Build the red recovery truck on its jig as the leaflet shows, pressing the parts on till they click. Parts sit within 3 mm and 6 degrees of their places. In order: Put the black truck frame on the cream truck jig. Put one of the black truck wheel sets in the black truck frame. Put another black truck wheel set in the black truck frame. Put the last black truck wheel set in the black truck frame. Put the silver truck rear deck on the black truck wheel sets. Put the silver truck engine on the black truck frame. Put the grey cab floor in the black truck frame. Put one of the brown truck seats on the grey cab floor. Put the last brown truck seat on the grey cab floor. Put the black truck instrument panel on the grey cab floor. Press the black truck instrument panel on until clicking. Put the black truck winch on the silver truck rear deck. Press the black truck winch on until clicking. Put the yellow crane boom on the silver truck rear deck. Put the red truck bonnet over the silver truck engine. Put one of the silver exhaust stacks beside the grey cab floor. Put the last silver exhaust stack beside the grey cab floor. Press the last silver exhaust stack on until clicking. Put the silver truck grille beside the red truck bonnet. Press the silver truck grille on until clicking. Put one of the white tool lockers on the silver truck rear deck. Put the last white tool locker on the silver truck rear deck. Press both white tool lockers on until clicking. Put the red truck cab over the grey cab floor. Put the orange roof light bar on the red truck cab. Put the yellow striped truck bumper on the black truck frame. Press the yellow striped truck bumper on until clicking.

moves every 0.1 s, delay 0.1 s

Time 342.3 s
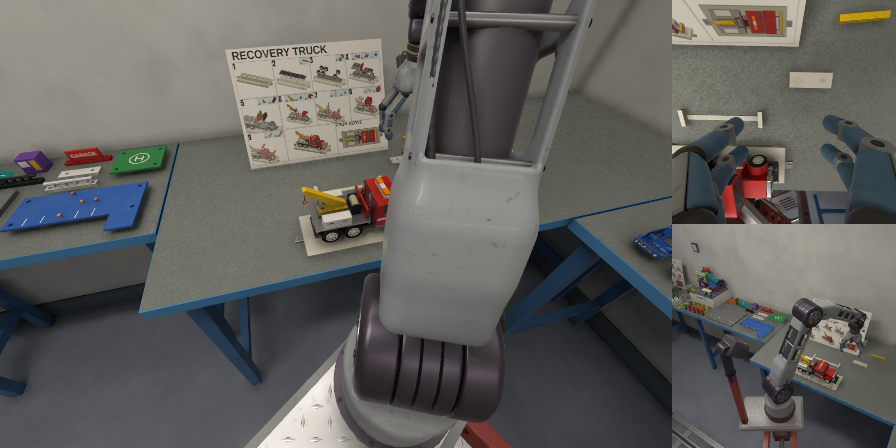C548 R540588406499600499595501530091t518446647i518553647m482553647r482447647e526485323

R523501559500499499500
R522502558
R521504555501499500500
R520505552501499500500
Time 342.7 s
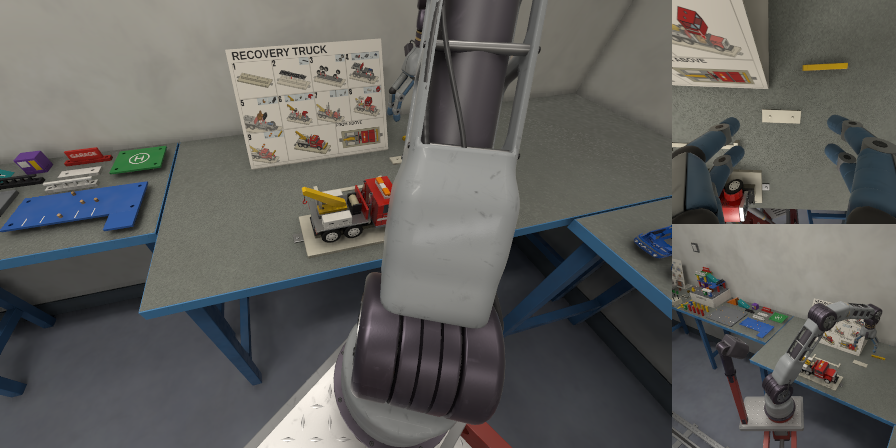C548 R550588430499600498595501531097t518443647i518557647m482557647r482444647e531499342

R519509548
R517514544501499499500
R514525536501499500500
R510537528501499500500
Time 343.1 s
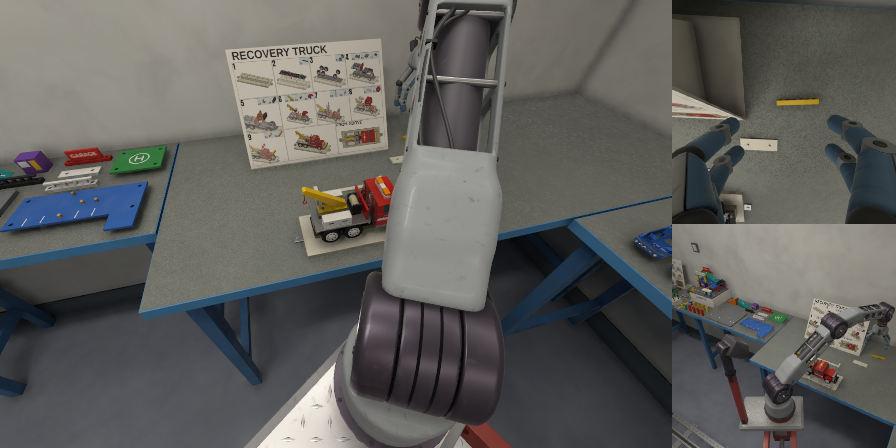C548 R557592449499600498595501532097t518443647i518557647m482557647r482443647e537518359

R506545518
R503542508
R501533502
R500524500
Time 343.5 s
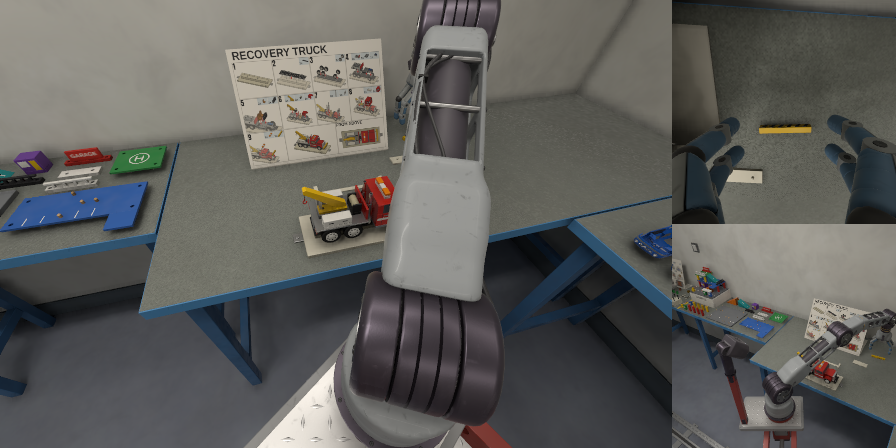C548 R560608457499600499594501533097t518443647i518557647m482557647r482443647e539533367

R500515501
R500507500
hold
hold
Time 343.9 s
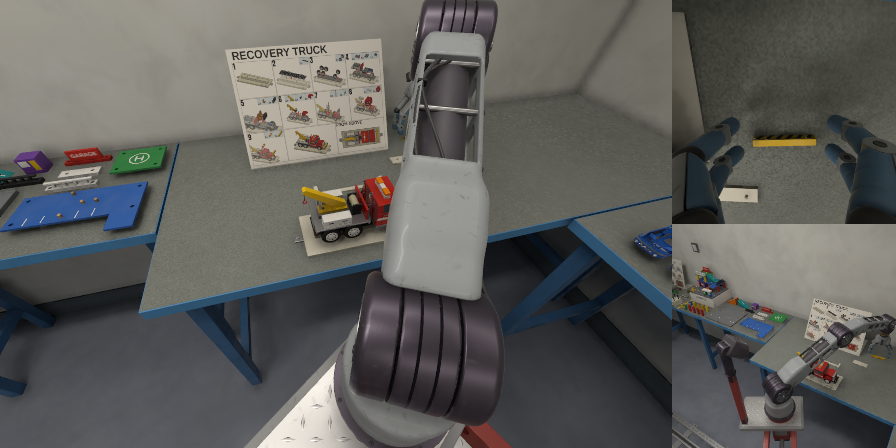C548 R560615457499600499594501533097t518443647i518557647m482557647r482443647e539535368

hold
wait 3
R500502500
R500504500
R500508500
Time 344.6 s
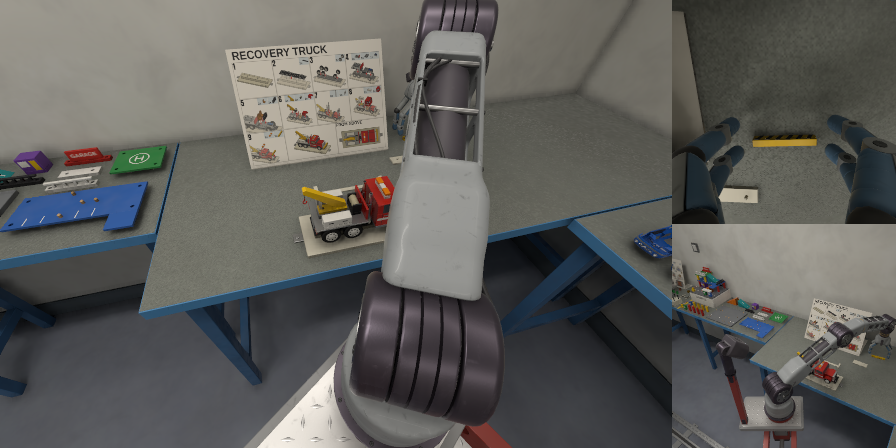C548 R560615457499600499594501533097t518443647i518557647m482557647r482443647e539535368

R500509500
R500509500
R500507500
R500505500
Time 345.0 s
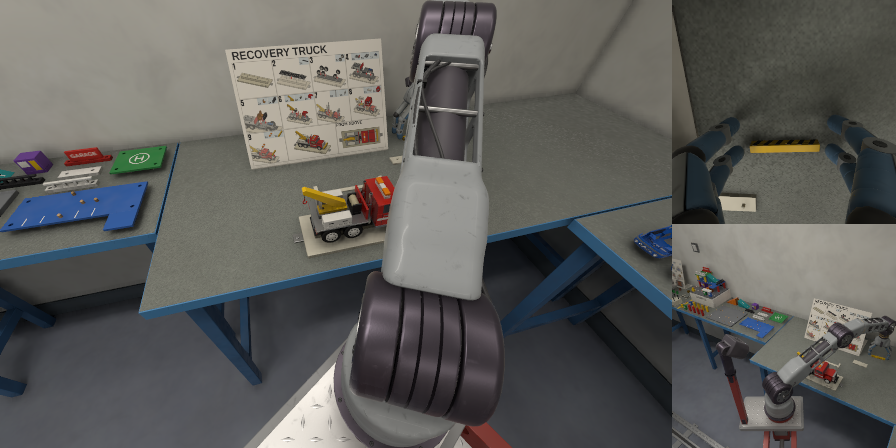C548 R560619457499600499594501533097t518443647i518557647m482557647r482443647e540536368

R500503500
R500502500
hold
hold
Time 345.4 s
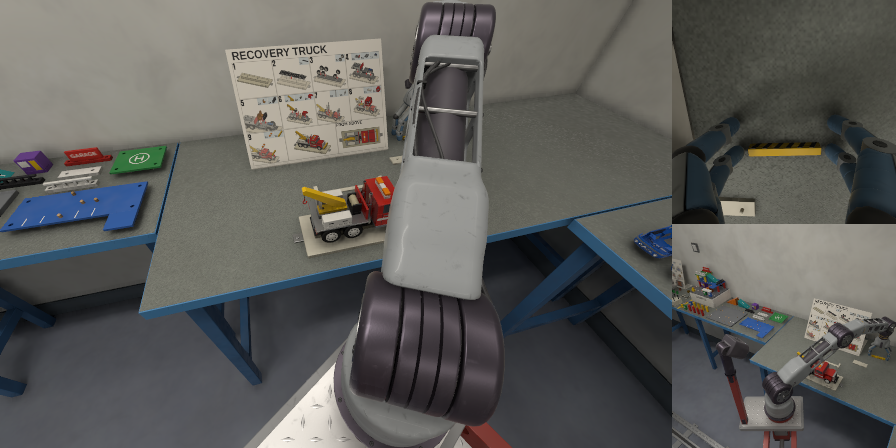C548 R560620457499600499594501533097t518443647i518557647m482557647r482443647e540536368

hold
Rm500491501r500509501
hold
Rm500492500r500508500
Rm500495500r500505500
Rm500494500r500505500
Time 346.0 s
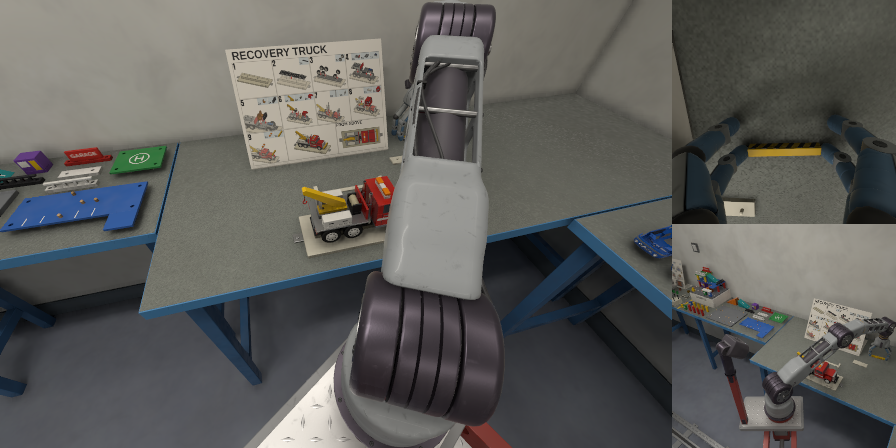C548 R560620457499600499594501533097t518443647i518557647m482551647r482449647e540536368

Rm500492500r500507500
Rm500491500r500508500
Rm500489500r500509500
Rm500488500r500510500
Rr500512500
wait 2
R500492500
R500483498
R499472494500505500500
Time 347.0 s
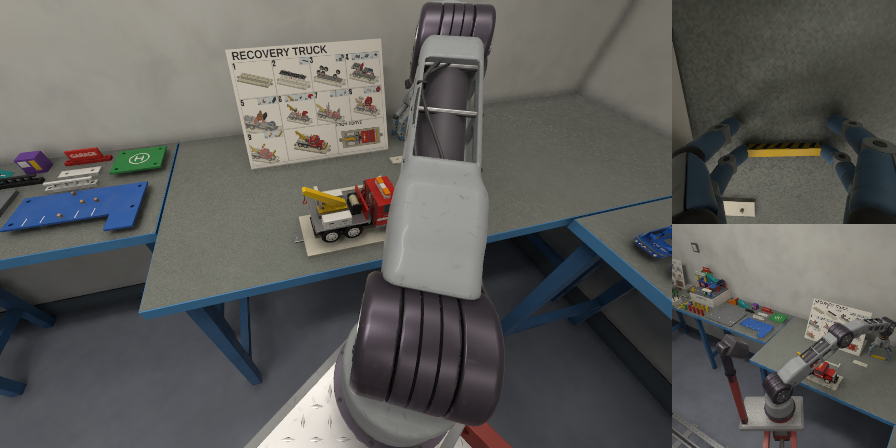C548 R560619457499600499594501533098t518443647i518557647m482549647r482450647e540536368

R499468487500511500500
R498466476500517500500
R497469464500520500500
R496477454500523500500
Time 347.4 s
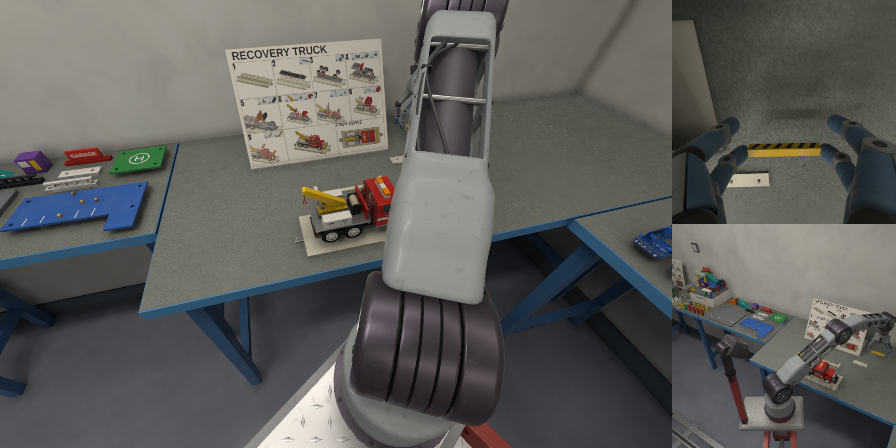C548 R560607452499600500598501520098t518443647i518557647m482549647r482450647e539525363

R496485448499526500500
R495492443499529500500
R495495439499531500500
R494498436500533500500
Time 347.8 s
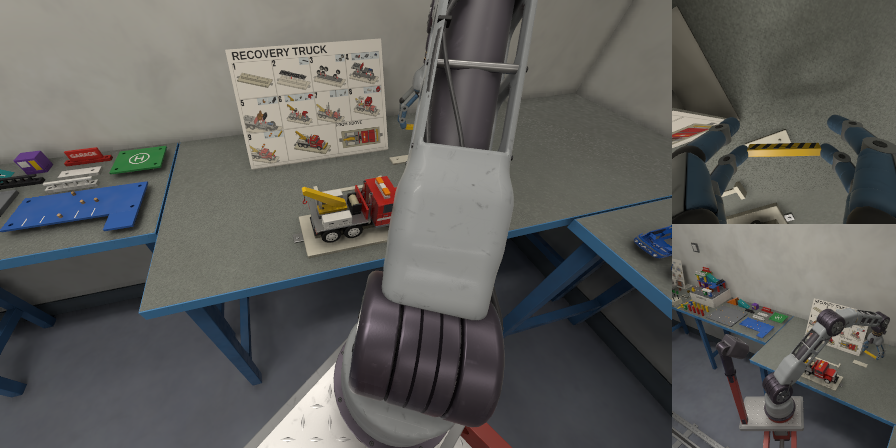C548 R558600432500600500599500485098t518443647i518557647m482549647r482450647e536504347

R494499435500534500500
R494500434499535500500
R495500434499535501500
R495500435499533501500
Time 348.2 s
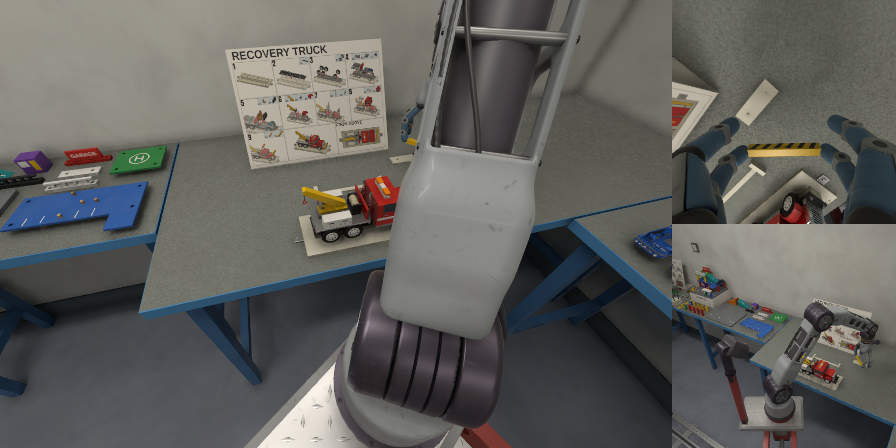C548 R556600406500600500581500441098t518443647i518557647m482549647r482450647e533489328

R495500435499532500500
R495503438499529500500
R495505442499526500500
R495510452499520500500
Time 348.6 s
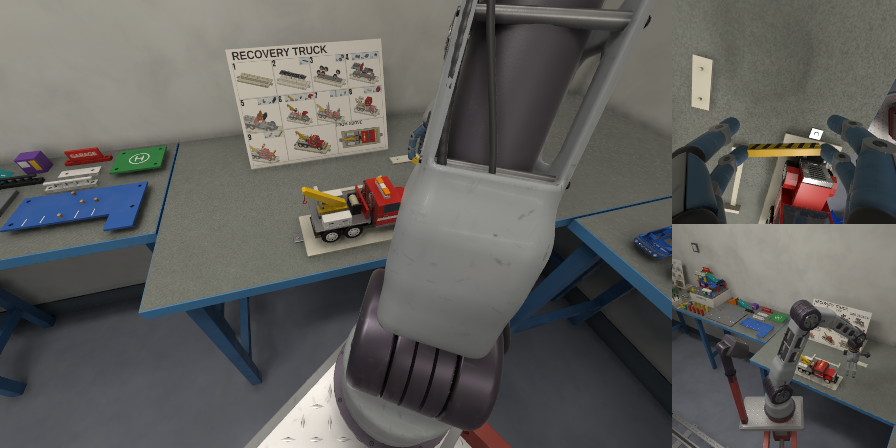C548 R553600380499600500547500412098t518443647i518557647m482549647r482450647e530479310

R495514463499515500500
R494517478499509500500
R493515489
R495509497
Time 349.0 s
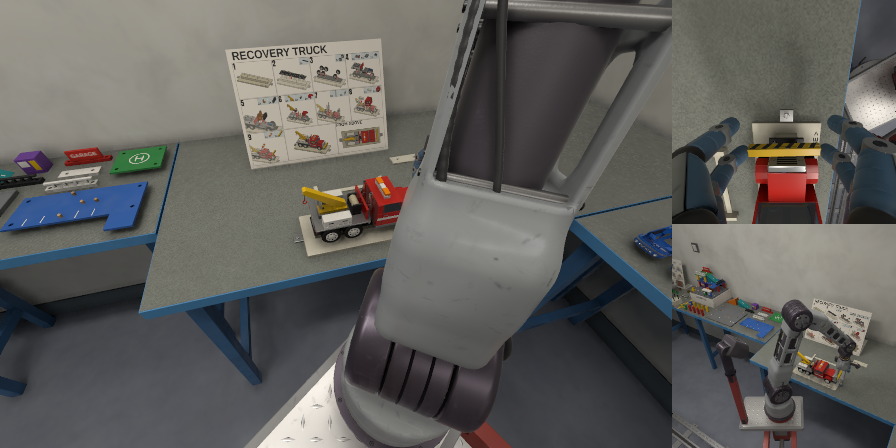C548 R551605364499600500526500403098t518443647i518557647m482549647r482450647e528476301

hold
hold
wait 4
R499501500
R498503500500500501500
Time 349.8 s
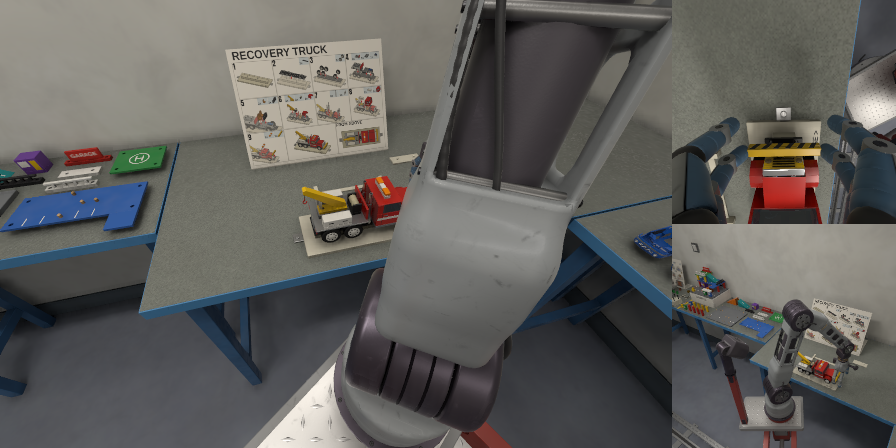C548 R550608363499600499525499403098t518443647i518557647m482549647r482450647e528477302

R498506500
R499508500
R500507500
R500504500
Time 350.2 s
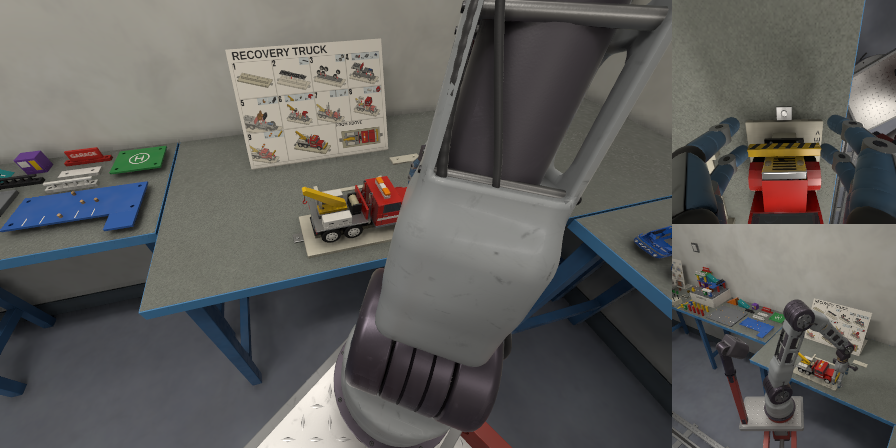C548 R549610363499600499525500403098t518443647i518557647m482549647r482450647e528477304

R500502500
hold
hold
hold
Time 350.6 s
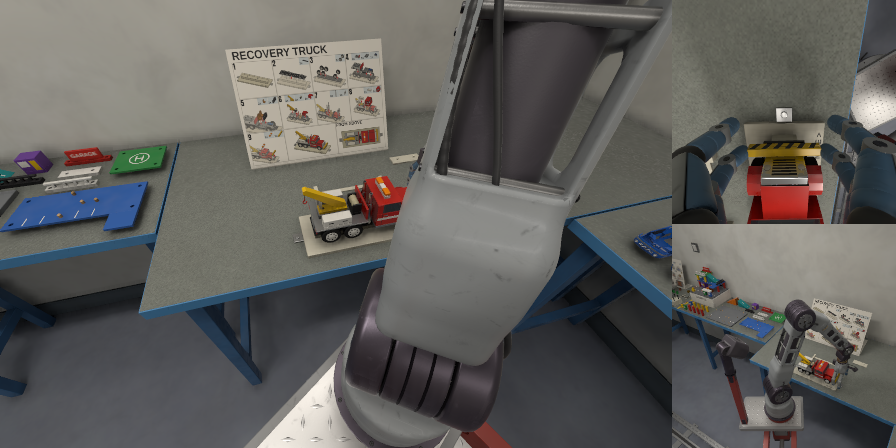C548 R549611363499600499525500403098t518443647i518557647m482549647r482450647e529477305

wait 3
R500501500
R500502500
hold
hold
Rm500506500r500494500
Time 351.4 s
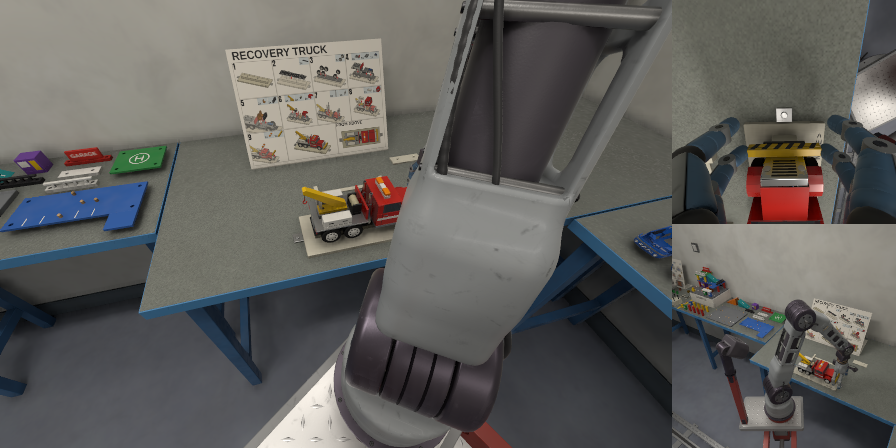C548 R549611363499600499525500403098t518443647i518557647m482550647r482450647e529477305

Rm500508500r500492500
Rm500510499r500490499
Rm500506499r500494499
Rm500501500r500500499
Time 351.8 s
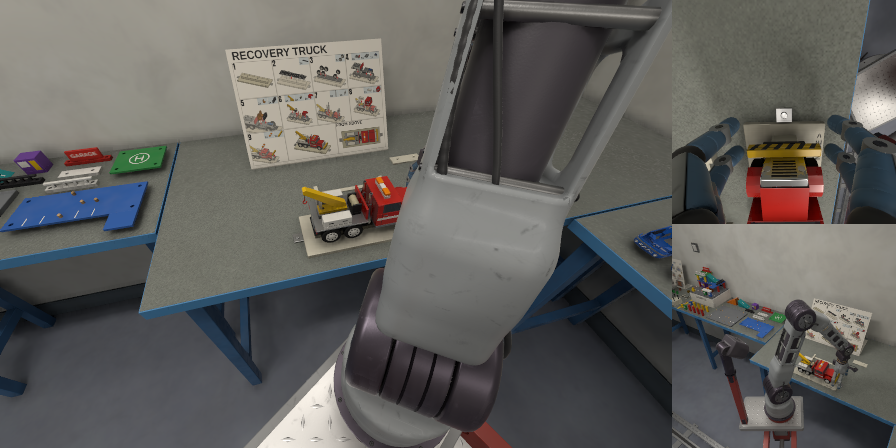C548 R549611363499600499525500403098t518443647i518557647m482557647r482442647e529477305

Rm500498500r500502500
Rr500503500
Rm500498500
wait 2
R500494500
R500489500
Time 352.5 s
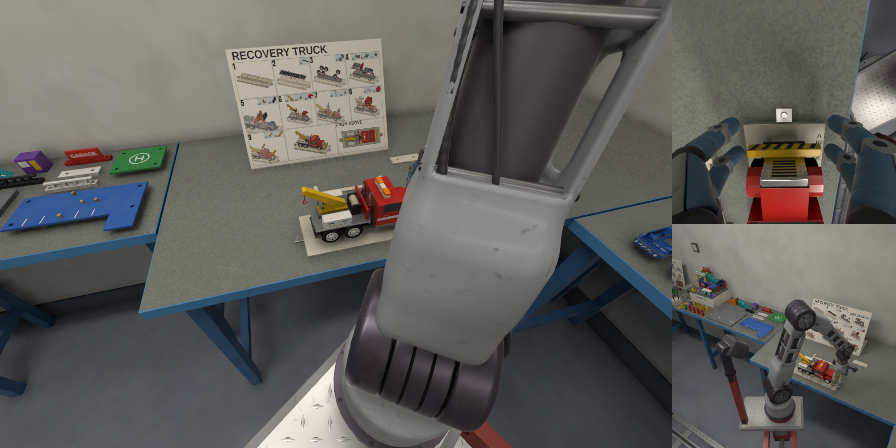C548 R549611363499600499525500403098t518443647i518557647m482556647r482444646e529477305

R500490500
hold
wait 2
Rt500503500i500497500m500497500r500504500
R500499500t500507500i500494500m500493500r500508500
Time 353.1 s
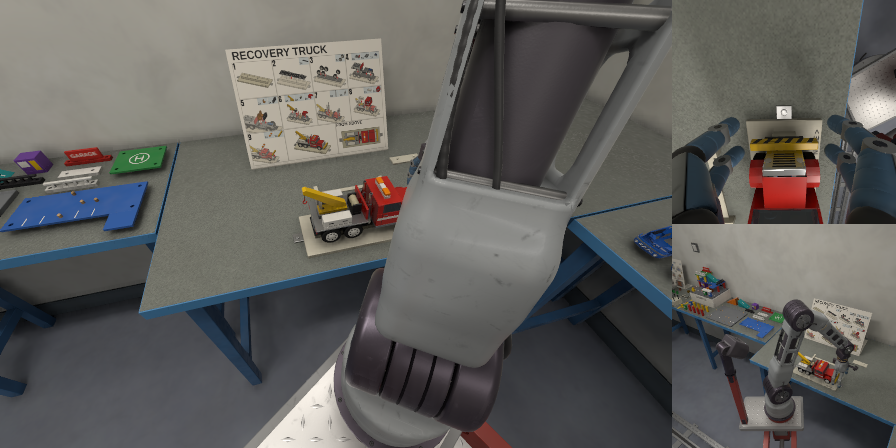C548 R549608363499600499525500403097t518443647i518557647m482556647r482444646e528477303

R500498500t500510500i500491500m500490500r500511500
R500497500t500510500i500489500m500488500r500512500
Rt500507500i500489500m500488500r500512500
R500499500t500505500i500489500m500495500r500505500
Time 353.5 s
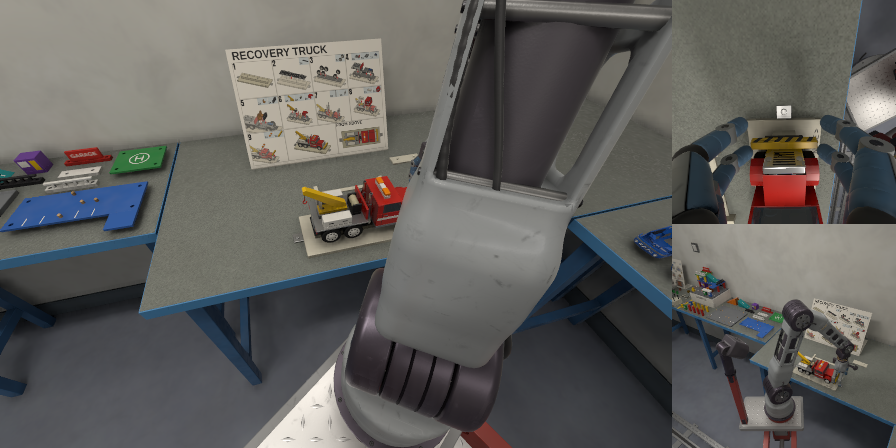C548 R549607363499600499525500403077t518454647i518547647m482545647r482456646e528476302

R500499500t500505500i500495500m500495500r500505500
Rt500506500i500495500m500496500r500503500
R500499501t500501500i500493500m500492500r500508500
Rt500512498i500476495m500476495r500523495
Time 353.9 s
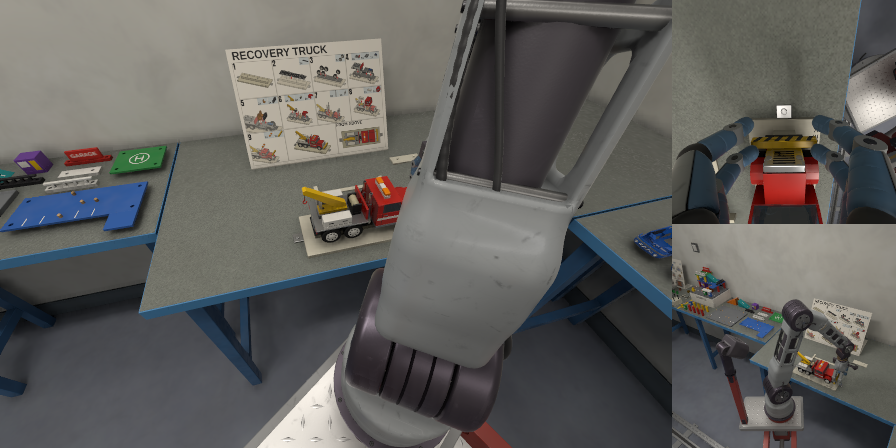C548 R549607363499600499525500403063t518460647i518539647m482539647r482462646e528476302

Rt500502500i500499500m500499500r500500501
Rt500502500r500495501
Rm500512502r500488502
hold
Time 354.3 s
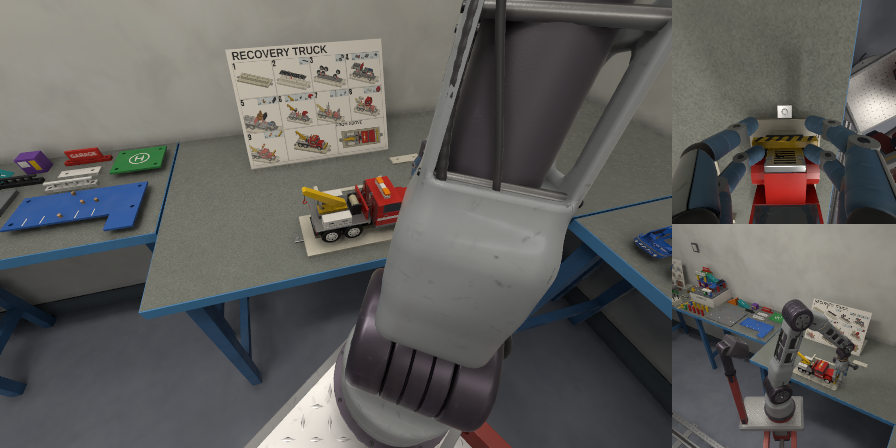C548 R549607363499600499525500403053t518464646i518533647m482533646r482466647e528476302

R500501500
hold
R500503500
R500504500
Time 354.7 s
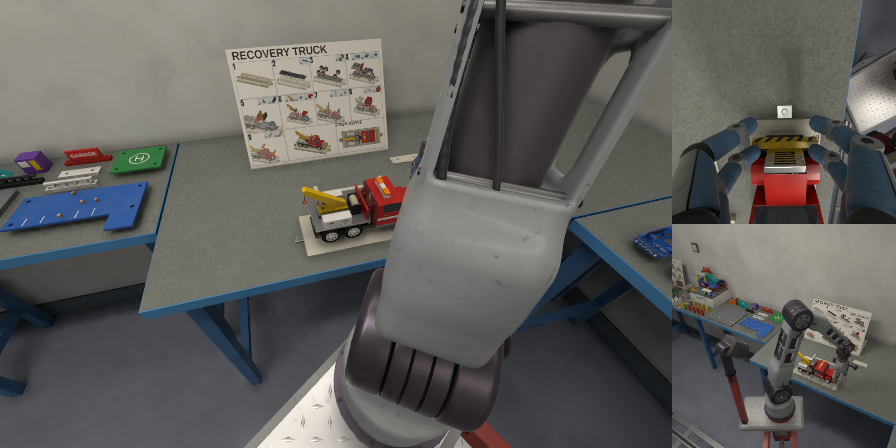C548 R549607363499600499525500403057t518464647i518536647m482537646r482463647e528476302

R500506500
R500505500
R500506500
R500508500
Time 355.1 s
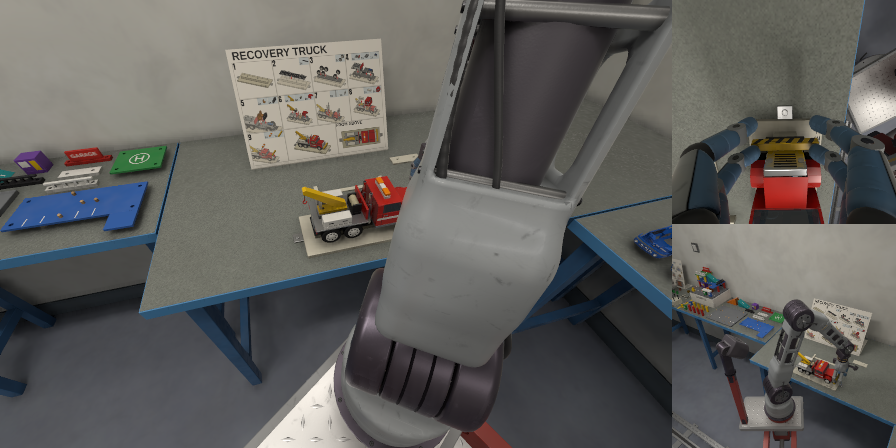C548 R549608363498600499525500403057t518464647i518536647m482537646r482463646e528477303

R500509499
R500509499r500499501
Rm500499502r500499502
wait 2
R500504499t500496500i500504500m500503502r500496502
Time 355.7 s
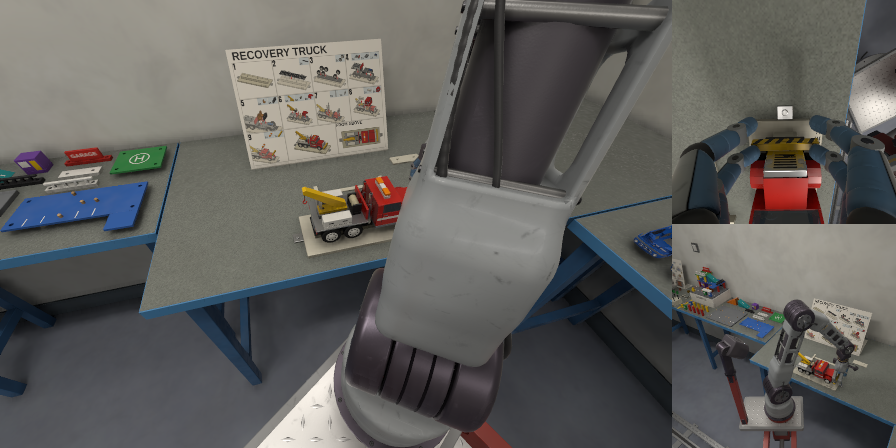C547 R549609363498600499526500403057t518463647i518536647m482537646r482463646e528477304

R500499499t500493500i500508500m500508502r500491502
R500493500t500490500i500511500m500514502r500486502
R500486500t500489500i500512500m500519500r500481500
R500475500t500488500i500512500m500513499r500487499
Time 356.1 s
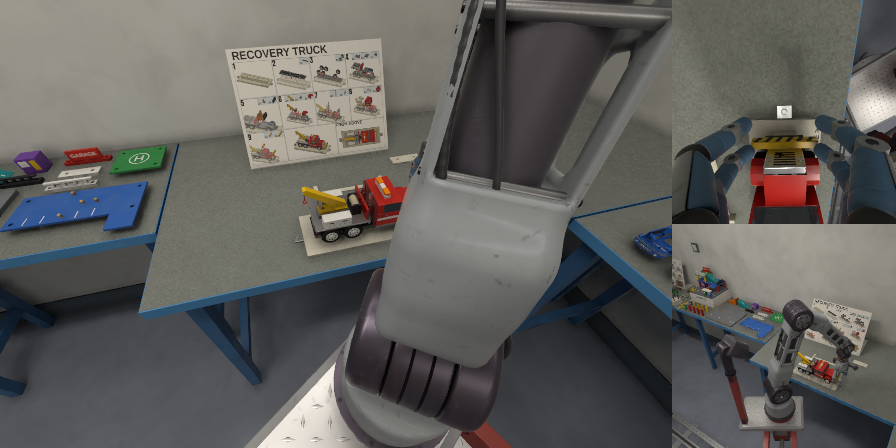C548 R549607363498600499525500403073t518455647i518545647m482546648r482453648e528477302

R500466500t500488500i500512500m500510499r500491499
R500456500m500505499r500496499
R500450500
R500446500
